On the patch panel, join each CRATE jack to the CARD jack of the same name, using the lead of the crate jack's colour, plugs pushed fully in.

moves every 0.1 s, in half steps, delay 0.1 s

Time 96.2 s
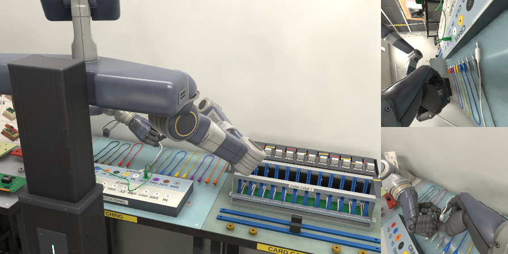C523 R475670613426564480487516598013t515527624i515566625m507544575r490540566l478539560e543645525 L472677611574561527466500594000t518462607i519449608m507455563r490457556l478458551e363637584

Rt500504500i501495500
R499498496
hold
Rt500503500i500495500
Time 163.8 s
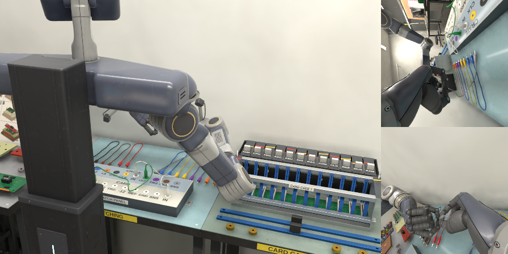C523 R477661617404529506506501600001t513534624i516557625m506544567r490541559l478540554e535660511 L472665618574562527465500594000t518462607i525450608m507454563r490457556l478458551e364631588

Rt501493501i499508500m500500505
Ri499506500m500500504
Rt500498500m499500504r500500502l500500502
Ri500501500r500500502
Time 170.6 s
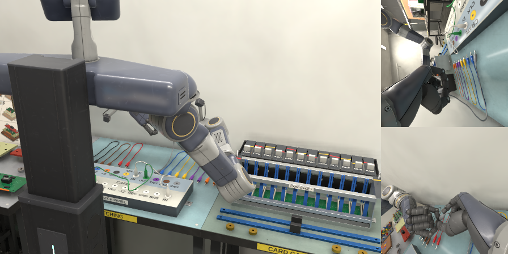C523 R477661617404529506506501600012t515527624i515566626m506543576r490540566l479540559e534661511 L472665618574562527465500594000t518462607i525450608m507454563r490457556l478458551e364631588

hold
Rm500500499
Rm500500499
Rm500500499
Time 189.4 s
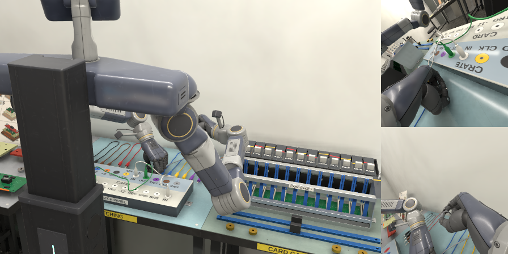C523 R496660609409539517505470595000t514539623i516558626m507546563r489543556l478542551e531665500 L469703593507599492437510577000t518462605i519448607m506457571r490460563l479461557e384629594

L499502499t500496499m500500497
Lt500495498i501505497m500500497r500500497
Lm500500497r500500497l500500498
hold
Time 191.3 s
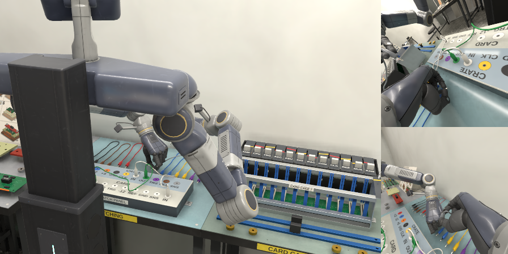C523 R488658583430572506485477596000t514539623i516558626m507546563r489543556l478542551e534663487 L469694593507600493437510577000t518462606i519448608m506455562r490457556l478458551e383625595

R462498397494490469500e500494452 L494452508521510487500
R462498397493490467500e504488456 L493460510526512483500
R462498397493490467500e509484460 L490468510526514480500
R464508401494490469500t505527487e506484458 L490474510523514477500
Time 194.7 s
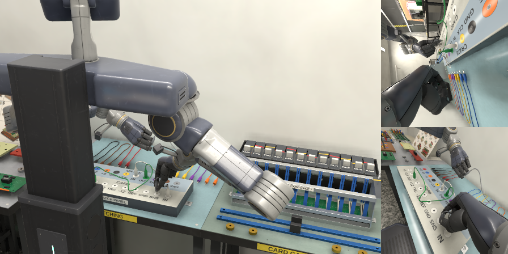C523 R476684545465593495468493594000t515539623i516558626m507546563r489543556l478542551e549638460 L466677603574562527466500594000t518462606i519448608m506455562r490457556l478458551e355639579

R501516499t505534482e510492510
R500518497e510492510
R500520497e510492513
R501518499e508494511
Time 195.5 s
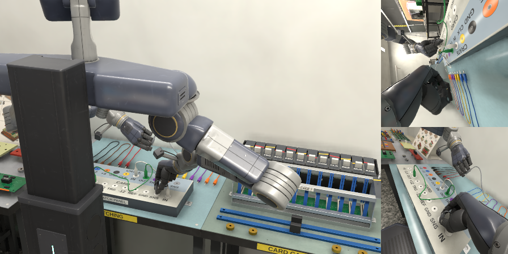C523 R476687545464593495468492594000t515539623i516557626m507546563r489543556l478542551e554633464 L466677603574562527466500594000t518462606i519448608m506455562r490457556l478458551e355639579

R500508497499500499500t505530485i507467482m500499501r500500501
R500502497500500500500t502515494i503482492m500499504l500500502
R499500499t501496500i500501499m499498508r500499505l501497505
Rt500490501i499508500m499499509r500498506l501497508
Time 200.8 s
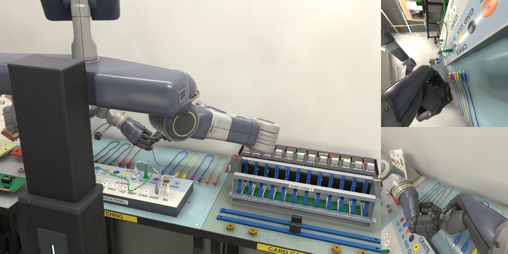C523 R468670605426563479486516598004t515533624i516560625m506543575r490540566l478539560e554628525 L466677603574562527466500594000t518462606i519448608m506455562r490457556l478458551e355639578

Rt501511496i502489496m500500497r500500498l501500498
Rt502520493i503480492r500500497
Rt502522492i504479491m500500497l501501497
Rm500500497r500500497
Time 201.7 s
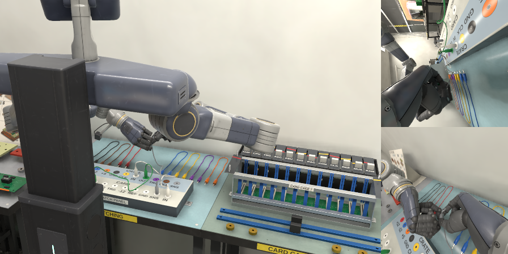C523 R468670605426563479486516598000t515536624i516557625m506544568r490540561l479540555e554628525 L466677603574562527465500594000t518462606i519448608m506455562r490457556l478458551e355639578

Rm500500497r500501497l500501498 Lt500502500i499497500
Rt504528488m500500497l500501498 Lt500504500i499496500
Ri505473486r500501498 Lt500505500i499495500
Lt500506501i499492500m500501505r500502504l500502504
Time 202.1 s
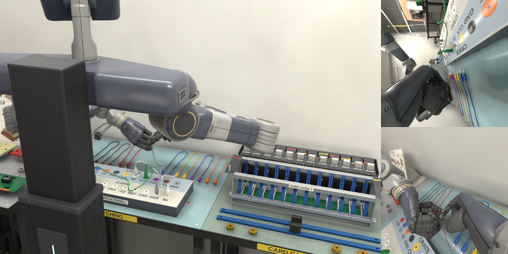C523 R468670605426563479486516598000t514536624i516556625m506544565r490541557l478540552e554628525 L466677603574562527466500594000t518464606i519446608m506455562r490457556l478458551e355639578

Rt504529487i505472486m500501499r500501499l500501499 Lt500502500m500501506r500501504l500501503
Lm500499507r500502507l501502506
Lm500500506r500500504l500500503
Rr500502499 Lm500500502r500500504l500500503
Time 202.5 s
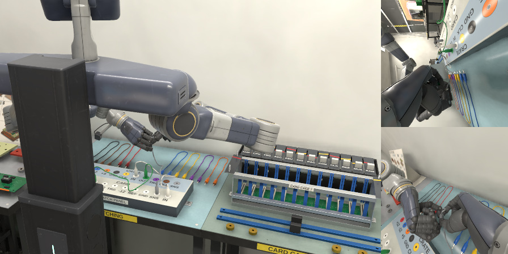C523 R468670605426563479486516598000t514537624i517556625m507545563r490542556l478541551e554628525 L466677603574562527466500594006t518468606i518438608m506456568r490459560l478460554e355639578

Lm500500502r500500502l500500502
L497498497m500500502r500500502
Rt508525490i504475488 L487490493
Rt508517495i502483493m500500499 L476478490r500501501l501500501
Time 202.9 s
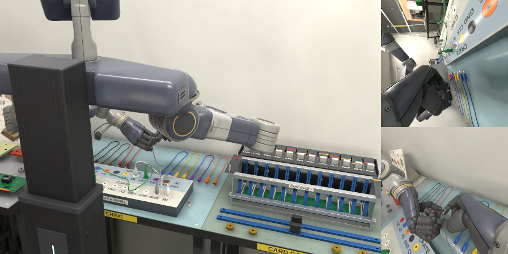C523 R468670605426563479486516598000t509538623i517555625m507545563r490543555l478542551e554628525 L466677603574562527466500594006t518468606i518438608m506456571r490459564l478460558e355639578

Rt508512497i501487495 L465462487m500500502r500501501e469482489
L459452484e463478486
Rt507514496 L465458484r500500501l500501501e470482487
L476468487m500501501e480486491
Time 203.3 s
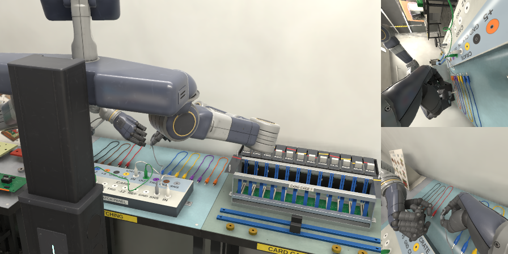C523 R468670605426563479486516598000t510536624i516556625m507545562r490543555l478542551e554628525 L459670601574562527465500594006t518468606i518438608m507456574r490460565l479460559e348636575

L489484494
L497494497
hold
hold
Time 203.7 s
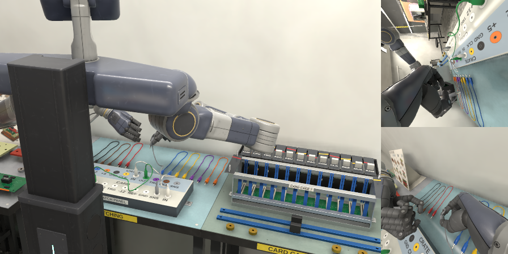C523 R468670605426563479486516598000t511536624i516556625m507545562r490543555l478542551e554628525 L456665599574562527466500594005t518468606i518438608m507457575r490460566l479461560e345634574

hold
R504484487500498497500e510480499
R511468477501498493500
R519452462504496487500 L501500499499496504500
R527444445506492483500t506516494i503485494 L507500499496490510500
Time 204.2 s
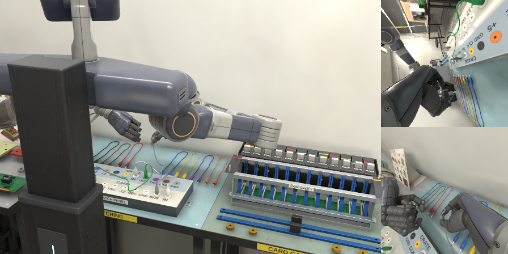C523 R469667603427565479486516598000t511536624i516556625m507545562r490543555l478542551e556624524 L456666599574562527466500594005t518468606i518438608m507457575r490460566l479461560e345634574

R537456429506492483500 L510500499490484518500
R544476420504492482500t506519494i503482493e530454436 L513500499486480523500
R546490415506490480500t506522492i503479491e526460429 L516502499486478525500
R546496415506490480500t507524491i504476489e520470424 L516504501486476525500
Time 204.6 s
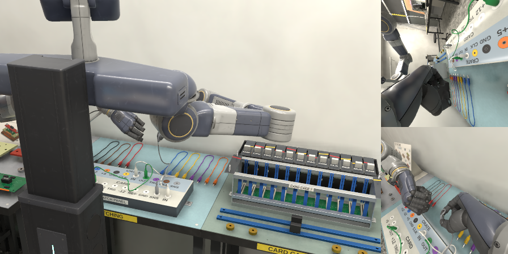C523 R477658589438575478483514597000t511537624i517556625m507545562r490543555l478542551e563613513 L457666600563572530455502589005t518468606i518438608m507457575r490460566l479461560e346628578

R546498415504490482500t507527488i505474487e516476417 L516504501484476524500
R544502417504490482500t508530487i506471485e510480414 L514506500483476523500
R537518429504492484500e503490426 L513508501483474523500
R527540448503494489500 L514512503483474523500
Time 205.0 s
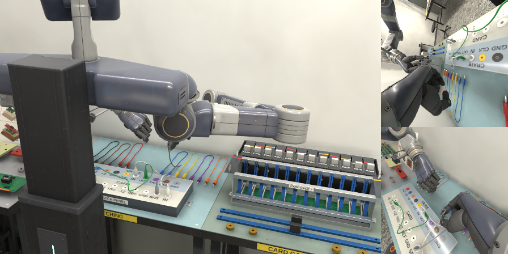C523 R488658570451584478478513597000t510537624i517556625m507545562r490543555l478542551e566607494 L460668600542586530440502580005t518468606i518438608m507457575r490460566l479461560e352618586

R514558472t509526489i505474487 L516514501482474521500e535464527
R504566490500498497500t508518494i503482493 L514516503479474518500e538470524
R499564499t507514496i502486495 L514518503480474517500
R497556500 L516522501480472517500
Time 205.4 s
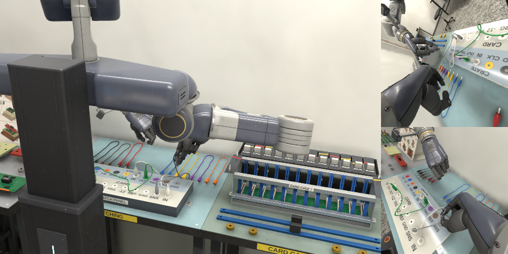C523 R492670563456587478476513596000t509537624i517556625m507545562r490543555l478542551e566611486 L463672601522595523425502566005t518468606i518438608m507457575r490460566l479461560e360610592

R499542499 L516526501480470514500
R499526499e499510507 L516528501480470511500
R499512499 L516530501482472510500
L513530501482472510500
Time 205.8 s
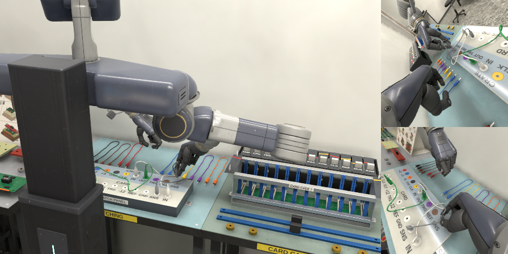C523 R492680563457587477476513596000t510536624i516556626m507545562r490543555l478542551e565616487 L466678601507599511412501548005t518468606i518438608m507457575r490460566l479461560e367609595

L510524501484478507500
L506516500490486504500e516502504
L501508499496492501500
hold
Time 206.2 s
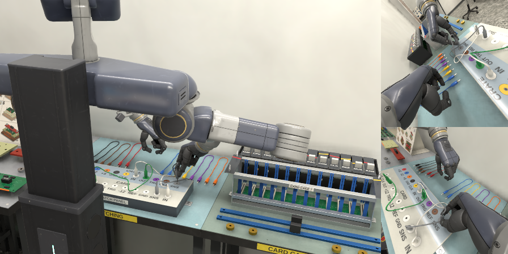C523 R492680563457587477476513596000t510536624i516556626m507545562r490543555l478542551e565616487 L468683601501600500405501533005t518468606i518438608m507457575r490460566l479461560e372610597

hold
hold
hold
R499500499499500501500
R499502501496500501500
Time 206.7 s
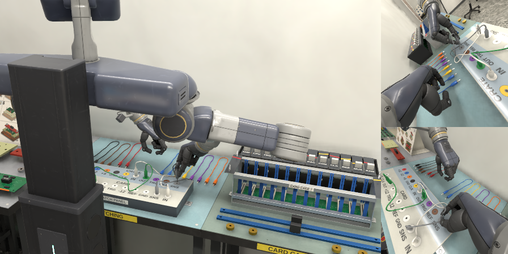C523 R492680563457587477476513596000t510536624i516556626m507545562r490543555l478542551e565616487 L468684601501600500405501531005t518468606i518438608m507457575r490460566l479461560e372610597

R499504501496498501500
R497506500
R499508499
R499508499 L500498497
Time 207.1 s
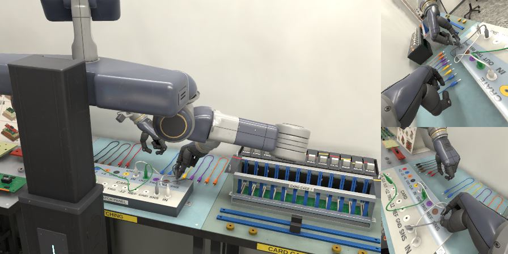C523 R492681564456586475475515596000t510536624i516556626m507545562r490543555l478542551e565617488 L468684601501600500405501531005t518468606i518438608m507457575r490460566l479461560e372610597

R499508499
R499508499
hold
R500504497t505518494i503482493m500500501
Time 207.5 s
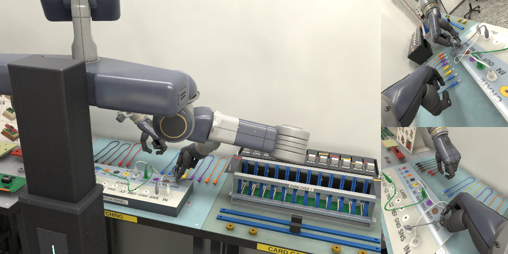C523 R492683564456586475475515596000t511536624i516556626m507545562r490543555l478542551e565618489 L468683601501600500405501531005t518468606i518438608m507457575r490460566l479461560e372610597

Rt506521492i504479491
Rt506524491i504477490
Rt506527489i505475488
R500506497t508536482i507466480
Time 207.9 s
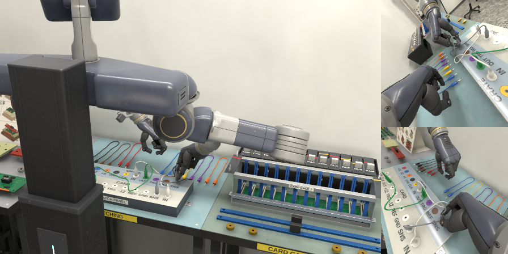C523 R492683564456586475475515596000t510536624i516555626m507545563r490543555l478542551e565618488 L468683601501600500405501531005t518468606i518438608m507457575r490460566l479461560e372610597

R500512497t509537481i507465479
R499516499t510537481i507465479
R499516499
R500518497
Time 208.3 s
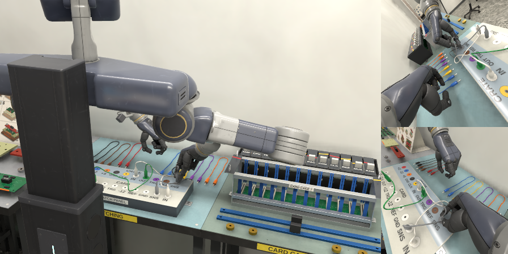C523 R492685564456586475475515596000t504539623i517552625m507545563r490543555l478542551e565619489 L468683601501600500405501531005t518468606i518438608m507457575r490460566l479461560e372610597

R501520499t518535483i506469481
R504520493497500497500t511517491
R509514489i505479486
R510512487
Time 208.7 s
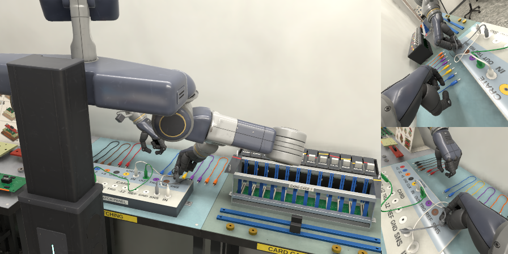C523 R490687565456586475475515596000t509556617i519541620m507546563r490543555l478542551e564621490 L468684602501600499405501531005t518468606i518438608m507457575r490460566l479461560e372610597

R510514487t510516491i504480487
hold
hold
hold
R506506492500500500500
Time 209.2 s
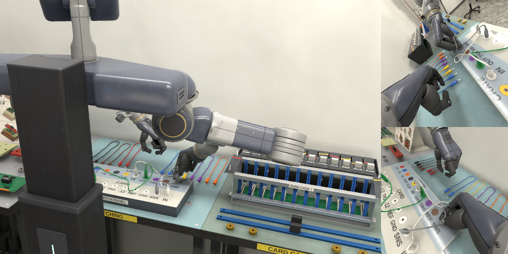C523 R490687565455586476476515596000t509556617i519541620m507546563r490543555l478542551e564621490 L468684602501600500405501531005t518468606i518438608m507457575r490460566l479461560e372610597

R500500497t509506497i502490493m500499502r499499502l500499501
R499500499t507488505i499509502m500500504r500498506l500499503
Rt506474507i496523505m500498510r500499506l501497506e501496504
R501500496t506472507i496524505m500499507r500498508l501498507
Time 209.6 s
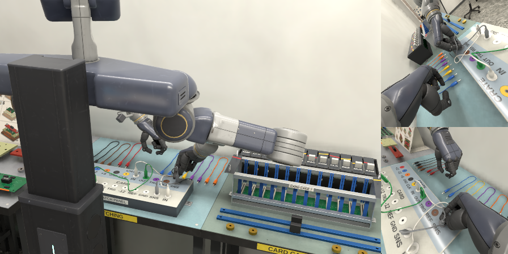C523 R490687566455586475476515596000t509553618i519543620m507545565r490542559l478541553e564621491 L468683601501600500405501531005t518468606i518438608m507457575r490460566l479461560e372610597

Rt508469507i496521505l501499505
Rt511469506m500499503
Rt509468506r500500502l500500501
Rt509468505r500500501
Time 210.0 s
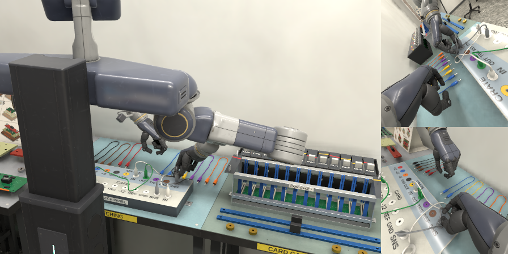C523 R491687567455586476476514596000t514541620i515565625m507544572r490540565l479539559e564620491 L468684602501600499405501531005t518468606i518438608m507457575r490460566l479461560e372610597

R493498482t508466505
R496484482t508464505
R500466483t507463504
R513446484t507463504
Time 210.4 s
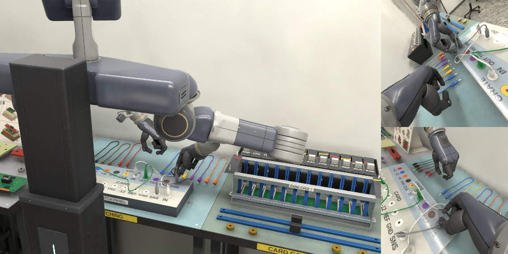C523 R492684568455586477476513596002t516538621i515565625m507543574r490540566l478539559e564620491 L468684602501600500405501531005t518468606i518438608m507457575r490460566l479461560e372610597

R526432486500498500500t506464503e507462479
R533430487506494497500t501471501
R531434494514490494500t497489500
R514458497523486492500t493516500
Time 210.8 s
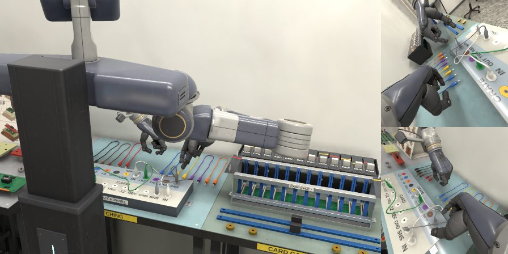C523 R497670566457588478474511596035t523504625i515565625m507543574r490540566l478539559e566613486 L468683601501600500405501531005t518468606i518438608m507457575r490460566l479461560e372610596

R497484494527484490500t493523500
R487498490528482489500t496520499
R483504489530482490500e492518475
R482508487530480490500
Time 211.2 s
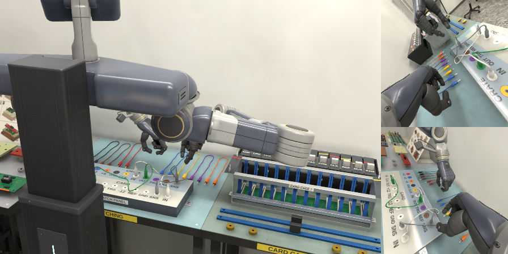C523 R498667565466594492462494592014t516525625i515565625m507543574r490540566l478539559e565614479 L468683601501600500405501531005t518468606i518438608m507457575r490460566l479461560e372610597

R482510487530482490500
R480512489528482489500
R480510489528482489500
R482510487527482490500
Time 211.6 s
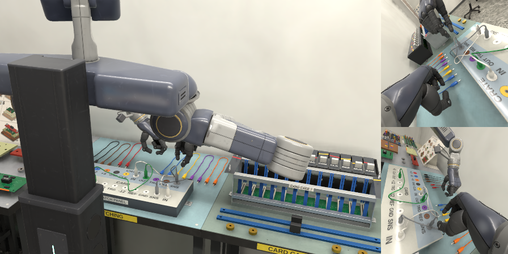C523 R494670564474596509448478583012t516528624i515565625m507543574r490540566l478539559e562619473 L468683601501600500405501531005t518468606i518438608m507457575r490460566l479461560e372610597

R483510489525484492500
R487506493521488493500
R492504494514492494500
hold
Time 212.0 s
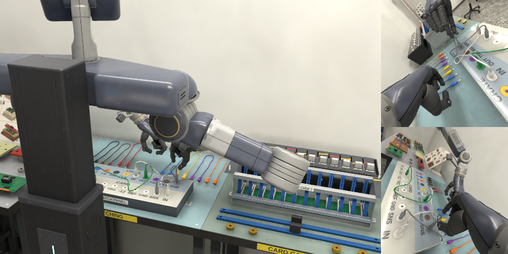C523 R491672563478595523438468572012t516528624i515565625m507543574r490540566l478539559e559625467 L468683601501600500405501531005t518468606i518438608m507457575r490460566l479461560e372610597

R497500497503498500500
hold
hold
hold
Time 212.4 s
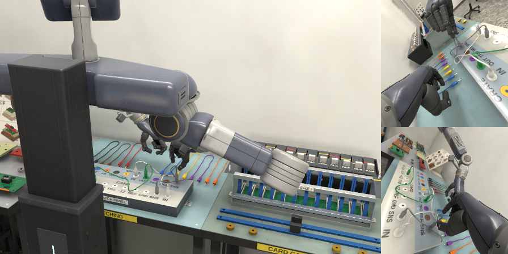C523 R491672562478594525437467570012t516528624i515565625m507543574r490540566l478539559e558625466 L468683601501600500405501531005t518468606i518438608m507457575r490460566l479461560e372610597

hold
Ri500501500
Rt514505500i500511501m499500506r500500501
Rt539524492i500536498m498511531r500500517l501499504
Rt549543477i507563484m496553551r496527548l497508529
Rt537557461i508560477m497597531r491578547l487543545
Rt504558455i509539478m499599497r493598517l479578525
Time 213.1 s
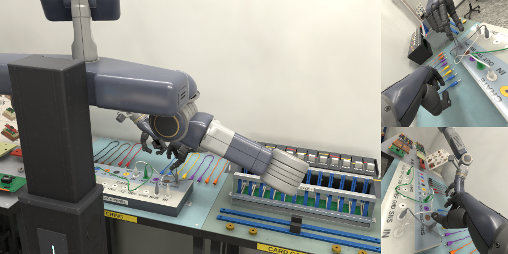C523 R491672562478594525437467570015t552546618i516599624m505553606r490540586l480538567e558625466 L468683601501600500405501531005t518468606i518438608m507457575r490460566l479461560e372610597

Rt488539469i506516488m502563477r496577488l481573501
Rt490516487i504507493m502514491l494545482
Rt497501501i502484510m501493506r500511491l501510492
Rt501488512i498432514m500444521r502478514l502496503
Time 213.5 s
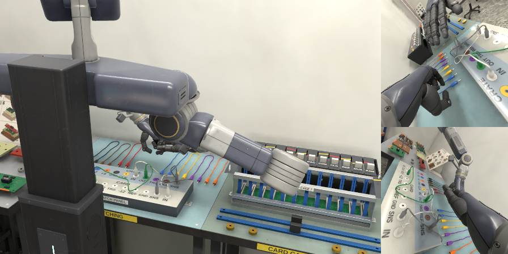C523 R491672562478594525437467570027t558602575i525639602m504650606r482639604l459616592e558625466 L468683601501600500405501531005t518468606i518438608m507457575r490460566l479461560e372610597

Rt493478520i495405483m501403494r505423513l507457515
Rt480469522i495424452m501405454r507398475l515424493
Rt479476515m498445439r506424441l516428462
Rt483483508m498487458l515463453
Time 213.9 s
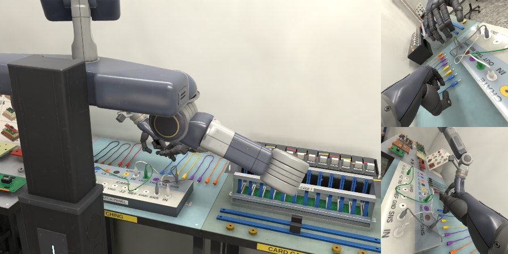C523 R491672562478594525437467570000t555587591i522557605m509571620r486591621l463594603e558625466 L468683601501600500405501531005t518468606i518438608m507457575r490460566l479461560e372610597

Rt493495500m501499489l507493471
Rt498496502i500501496m501500495r500501493l501501490
R499502499t499498501l500500495
R499520499l500500498
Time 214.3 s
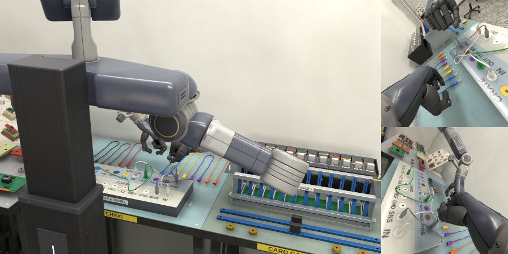C523 R491672562478594525437467570000t536568601i521541566m505539567r490537559l478537558e558625466 L468683601501600500405501531005t518468606i518438608m507457575r490460566l479461560e372610597

R497540497499500499500t499499500i500500499l500500498
R497556497
R499560499
R499548499
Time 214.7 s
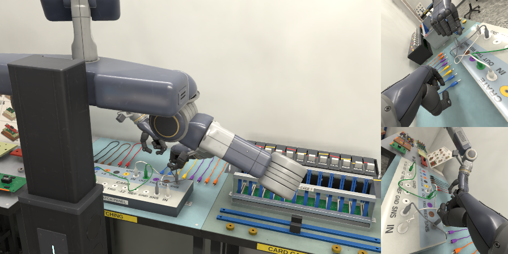C523 R491680562479595524437468571000t535565602i521542564m506540564r490538558l478537555e557629466 L468683601501600500405501531005t518468606i518438608m507457575r490460566l479461560e372610597

R499532496
R500526497
R500526497m499500500e500506506
R500524497
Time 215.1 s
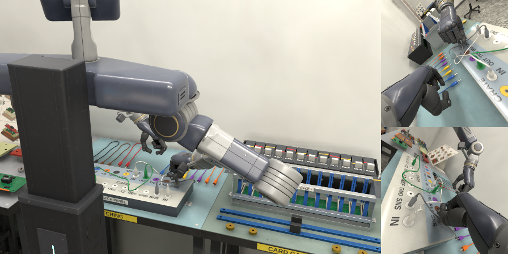C523 R491688562478595524437468571000t535565602i521542564m506540564r490537558l478537554e555633466 L468683601501600500405501531005t518468606i518438608m507457575r490460566l479461560e372610597

R500524494
R501530496
R501534496
R503536497
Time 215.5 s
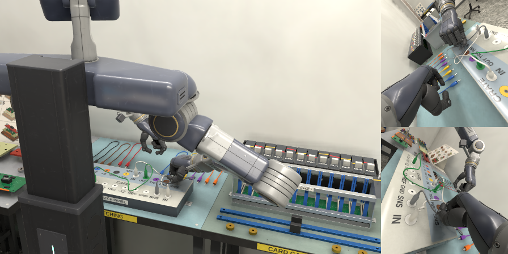C523 R490690562478594525437467570000t535565602i521543562m505541563r490537558l478537554e555634466 L468683601501600500405501531005t518468606i518438608m507457575r490460566l479461560e372610597

R501536496i499499501
R501532493i499498502m501498501
Rm501498501
hold
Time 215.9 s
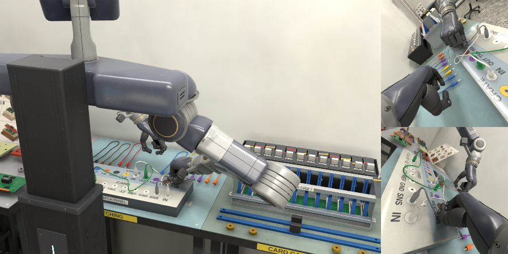C523 R490692563478594526437466570000t535565602i520542563m505542562r490538558l478537554e554635466 L468683601501600500405501531005t518468606i518438608m507457575r490460566l479461560e372610597

hold
hold
R499496493m500497503
R499460496497500500500i501500501
R497424500501500501500m500497502
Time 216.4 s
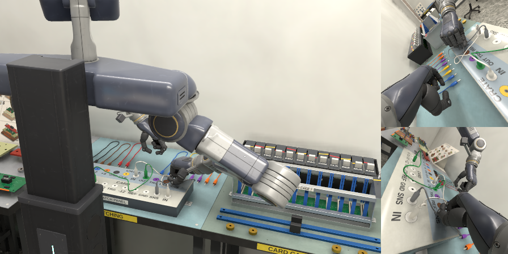C523 R491692562479595524437468571000t535565602i520541564m506541563r490538558l478537554e555634467 L468684601501600500405501531005t518468606i518438608m507457575r490460566l479461560e372610597

R497406494
R499424493i500501500m499500500 L497498497
R499450496499500501500m500502499
R497474500m500502499
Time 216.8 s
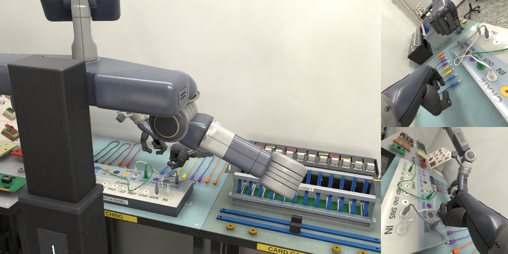C523 R491675562479595525437468571000t535565602i521541564m506538565r490538558l478537554e557627465 L468683601501600500405501531005t518468606i518438608m507457575r490460566l479461560e372610597

hold
hold
hold
hold
